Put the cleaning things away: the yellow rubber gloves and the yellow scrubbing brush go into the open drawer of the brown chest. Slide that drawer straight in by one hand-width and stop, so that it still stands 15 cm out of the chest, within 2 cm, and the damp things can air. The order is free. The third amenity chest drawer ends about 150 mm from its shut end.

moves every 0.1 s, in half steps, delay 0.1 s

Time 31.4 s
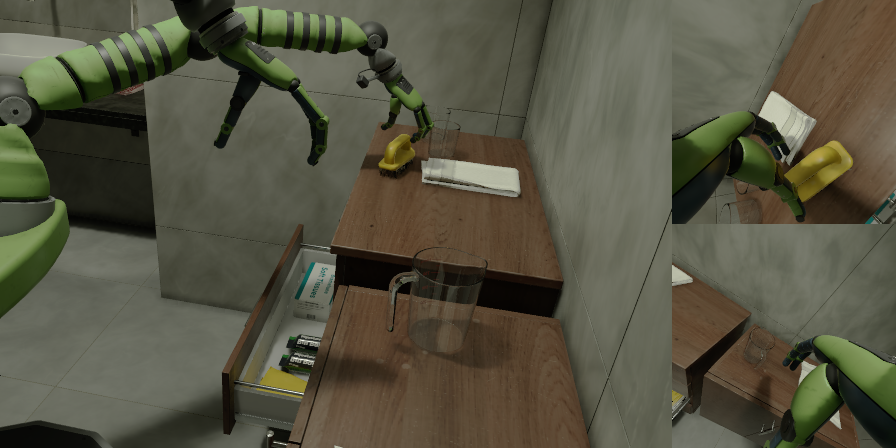C528 R483582452500600500598500482118t515472641i523610644m506610644e389508389 L551627608502590543409484538064t515499645i523420644m506420644e436568570

L500526500t500497500i500504499m500502499
Lt500488502i500509499m500505499
L498502499t500499500i500499500m500499500
Lt500504499m500498501
hold
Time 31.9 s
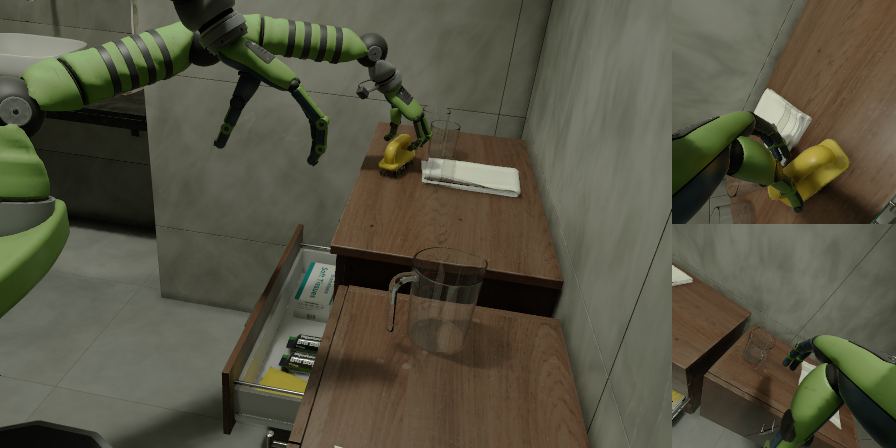C528 R483582452500600500598500482118t515472641i523610644m506610644e389508389 L551632608502590543409484538056t515493646i523424644m506422643e436571571

hold
Lt500498500i500502500m500502500
Lt500495501i500505500m500505500
Li500505500m500505500
Lt500495500i500505500m500505500
Lt500496500i500505500m500505500
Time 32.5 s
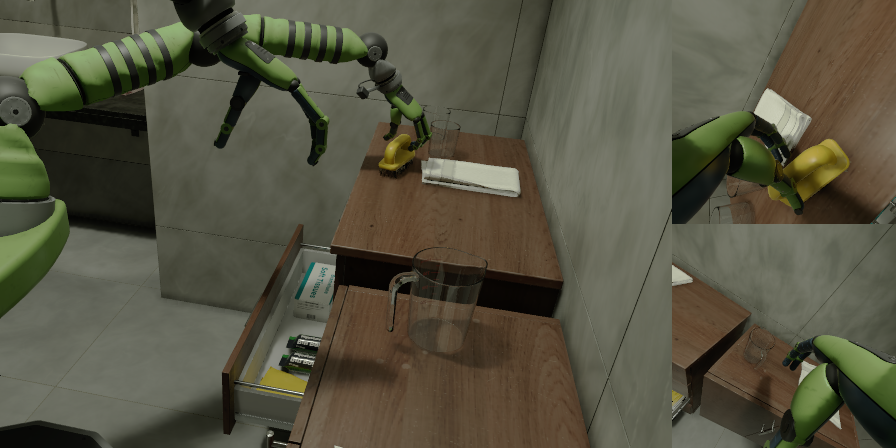C528 R483582452500600500598500482118t515472641i523610644m506610644e389508389 L551632608502590543409484538052t515493646i523426644m506426644e437571571

Lt500496500i500505500m500505500
Lt500495500i500505500m500505500
Lt500495500i500505500m500505500
Lt500495500i500505500m500505500
Lt499495500i500505500m500505500
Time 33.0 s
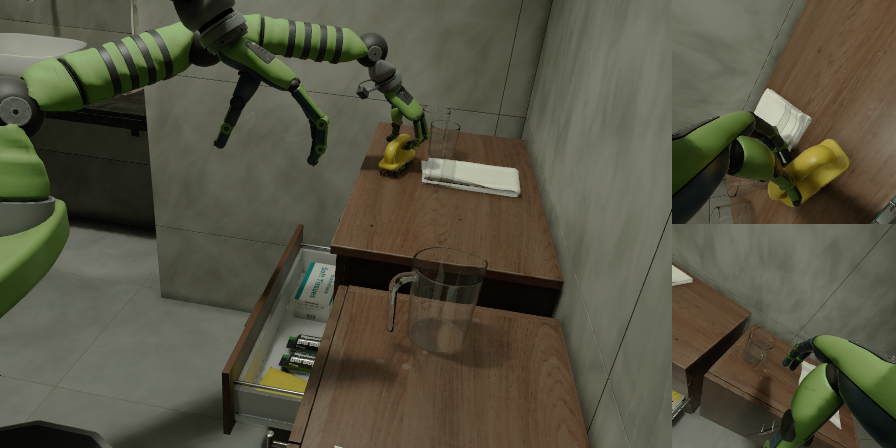C528 R483582452500600500598500482118t515472641i523610644m506610644e389508389 L551632608502590543409484538035t515484647i523434644m506434644e437571571

Lt499495500i500505500m500505500
Lt500501500i500505500m500505500
Li500505500m500501500
Lt501488500i499505498m500503498
Lt501473500i498511495m500506497
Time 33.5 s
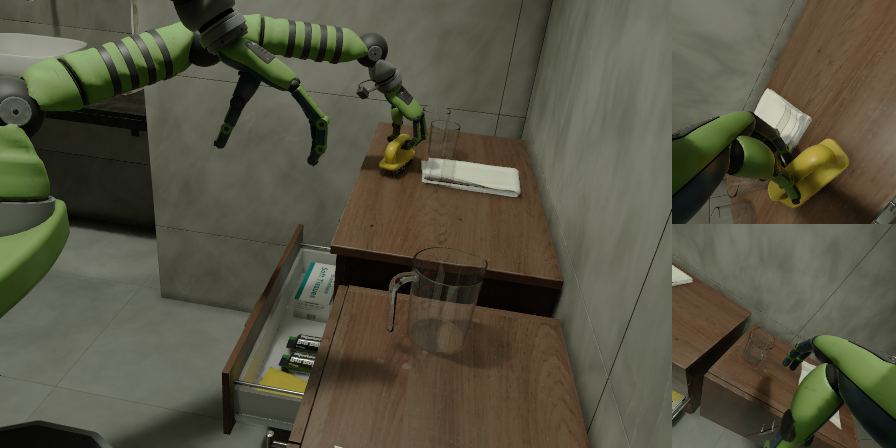C528 R483582452500600500598500482118t515472641i523610644m506610644e389508389 L551632608502590543409484538028t515483647i523441644m506439644e437571571

Lt502462497i497517492m500510495
L497496498i497519492
L492486497i498520492m500512495
L484474499
L461456504500504500500e459462530
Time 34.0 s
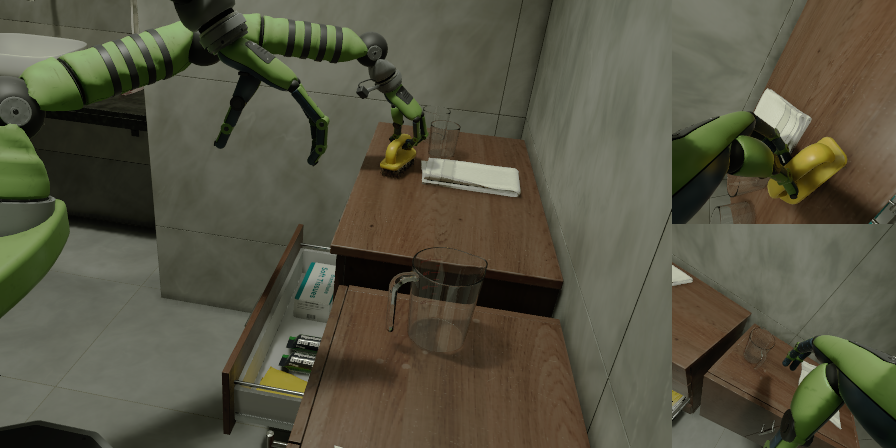C528 R483582452500600500598500482118t515472641i523610644m506610644e389508389 L551631608502590543409484538022t514477647i524440644m507439643e436571571

L434442507500508500500e430440548
L403446513500514500500
L378460514500520500500
L364476517500524500500
L356484517498526499500t505469497i496519492
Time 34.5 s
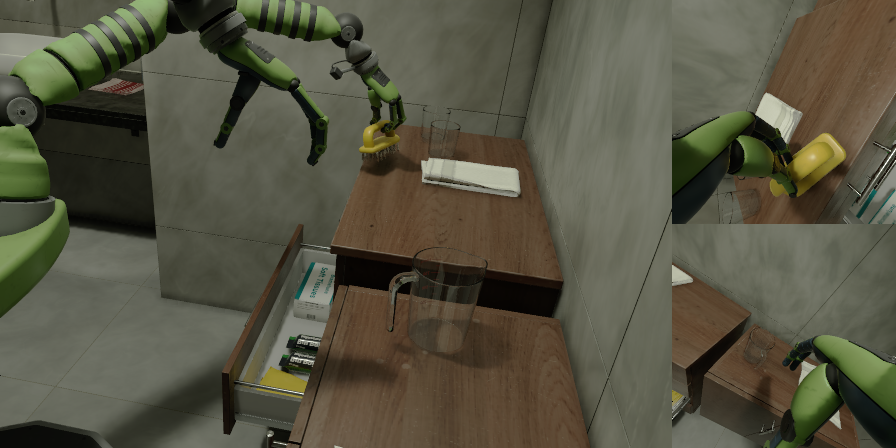C528 R483582452500600500598500482118t515472641i523610644m506610644e389508389 L534623611506590544413484546019t513475647i524441643m507440643e420557581

L355486518498526499500e362450550
L355490518497526500500e365462542
L357504519499528502500e370478539
L363522518499530502500e379494537
L383556513499530502500e399522539
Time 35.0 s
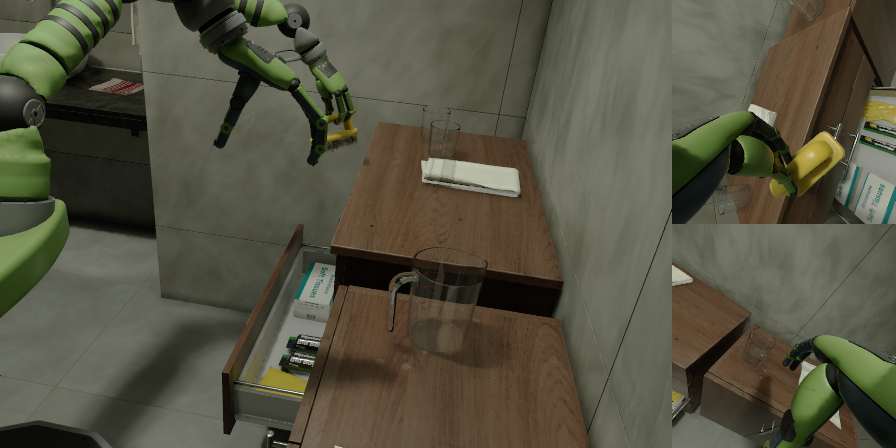C528 R483582452500600500598500482118t515472641i523610644m506610644e389508389 L505622615515590542423484562019t514475647i523441643m507440643e391546591

L410586510499530502500t505468497m499511496
L448614505497526500500
L477628501498522499500
L497628498500518500500
L505618493500516500500
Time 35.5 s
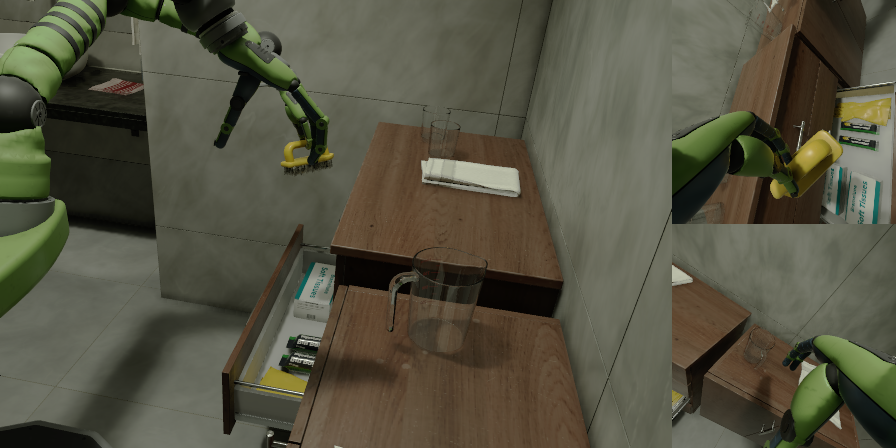C528 R483582452500600500598500482118t515472641i523610644m506610644e389508389 L492643617522590537437484576019t515475647i523441644m506441643e377555600

L506592495500512500500
L503564495500508500500
L502534497
hold
hold
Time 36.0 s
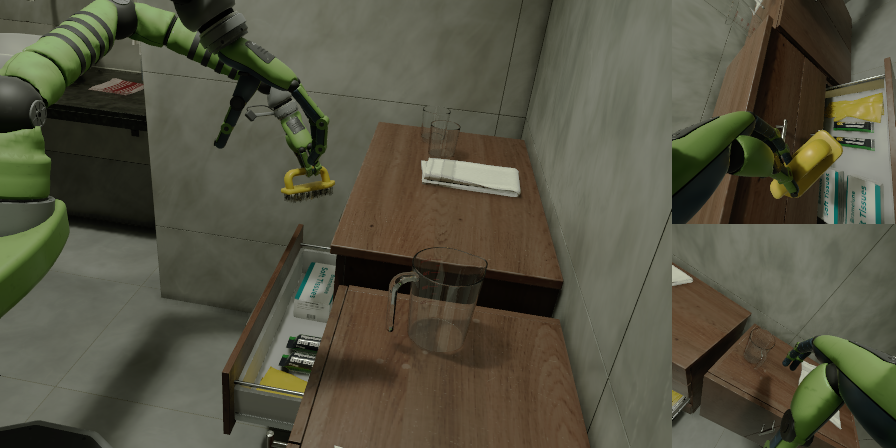C528 R483582452500600500598500482118t515472641i523610644m506610644e389508389 L493659617524590536442484580019t515475647i523441644m506441643e380568604

hold
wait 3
R497504498 L497500498e498512503
R497514498e500514503 L497510498e498522503
R497528498e500528503 L497526498e499534502
R498540499e502544501 L498540499e500544500
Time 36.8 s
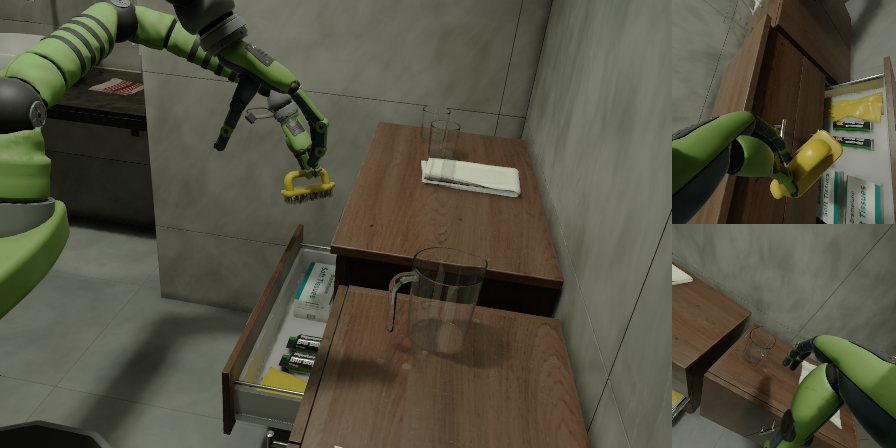C528 R483583452500600500598500482118t515472641i523610644m506610644e389509389 L493661617525590536442484580019t515475647i523441644m506441643e380570604

R498552499e503552502 L498550499e502554501
R498560499e503556502 L498558499e502560501
R497562498e503556502 L497560498e502562501
R497558498e502556501 L497556498e502560501
R497554498e502556501 L498552496e500558500
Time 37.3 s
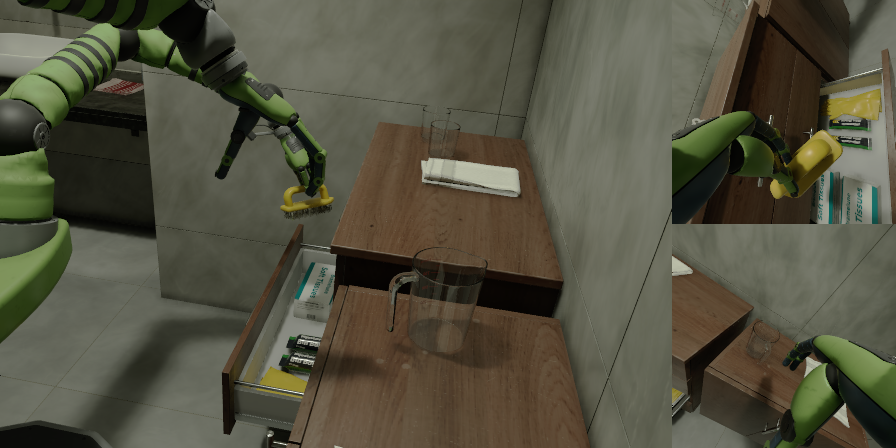C528 R483595452500600500598500482118t515472641i523610644m506610644e389519390 L493673617524590536442484580019t515475647i523441644m506441643e381580604

R497552498e502556501 L498550499e500556500
R497552498e502556501 L498550499e500556500
R498552499e502556501 L498552499e502556501
R498554499e502556501 L498552499e502558501
R498554499e502556501 L498552499e500558500
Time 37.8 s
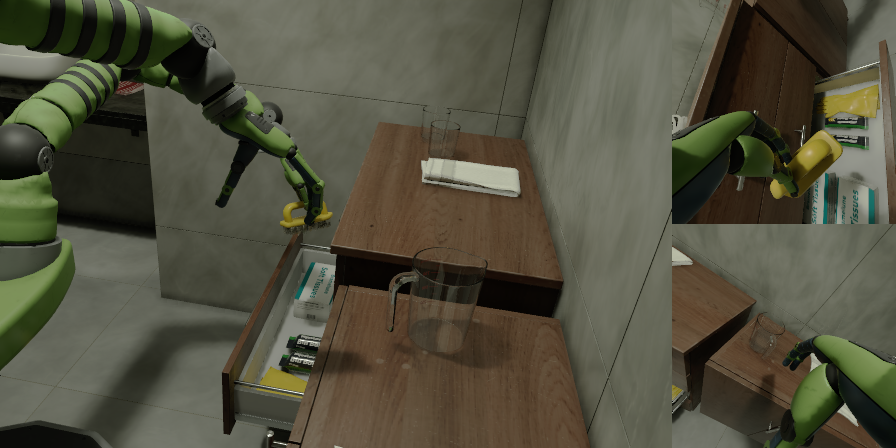C528 R483607452500600500598500482118t515472641i523610644m506610644e389530390 L493684617524590536442484580019t515475647i523441644m506441643e381592604

R497552498e502556501 L498550499m499509497e500556500
R497550498e502554501 L498548499e500554500
R497550498e502552501 L498548499e500554500
R497548498e500552503 L498546499e500552500
R498550499e500554503 L497548498e500554500
